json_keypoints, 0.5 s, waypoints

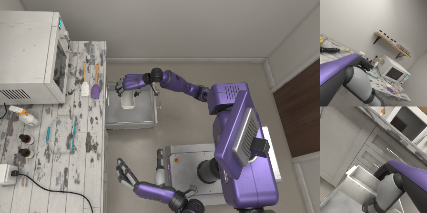R 701 -628 619, 27 1 -96, 96 3 27, 100, tips 26 10 218, 37 136 219, 7 136 220, -22 138 212, -48 144 191. L 631 -10 1186, 21 -92 -32, -98 -21 -5, 168, tips 26 18 216, 37 -182 218, 7 -183 219, -22 -184 213, -49 -181 180. Camera 669 167 2274, -13 -38 -92, -99 8 11
{"right": {"points": [668.6, -628.9, 734.7, 644.0, -629.6, 603.0, 758.8, -626.3, 635.7], "thumb": [26.0, 10.0, 217.8], "index": [36.6, 135.7, 219.5], "middle": [6.5, 135.7, 219.6], "ring": [-21.9, 137.7, 212.4], "little": [-48.2, 143.6, 191.1]}, "left": {"points": [605.9, 100.7, 1224.4, 539.4, -29.5, 1181.3, 723.1, 9.5, 1190.1], "thumb": [26.2, 18.5, 216.2], "index": [36.9, -182.3, 218.3], "middle": [7.0, -182.9, 219.3], "ring": [-21.9, -183.9, 212.8], "little": [-49.1, -180.8, 180.0]}}

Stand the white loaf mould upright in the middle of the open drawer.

{"right": {"points": [685.5, -666.1, 608.3, 666.6, -667.3, 478.8, 767.4, -664.5, 506.2], "thumb": [24.9, 35.1, 216.8], "index": [36.5, 124.3, 218.2], "middle": [6.7, 127.4, 218.2], "ring": [-21.9, 135.9, 212.1], "little": [-48.3, 143.4, 191.1]}, "left": {"points": [605.9, 100.8, 1224.3, 539.3, -29.3, 1181.2, 723.0, 9.5, 1190.2]}}
